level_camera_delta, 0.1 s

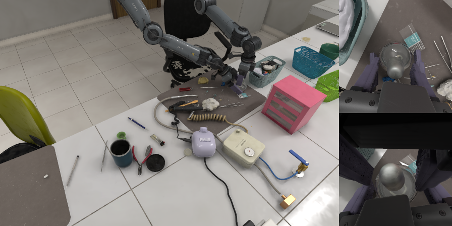R 396 782 935, 74 64 -21, -28 0 -96, 94. L 393 736 936, 0 100 0, -52 0 -86, 64. Base. Camera 1593, 0 73 68, 100 1 0

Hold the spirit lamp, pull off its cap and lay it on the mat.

R500500500499501500460 L500500500500500500460
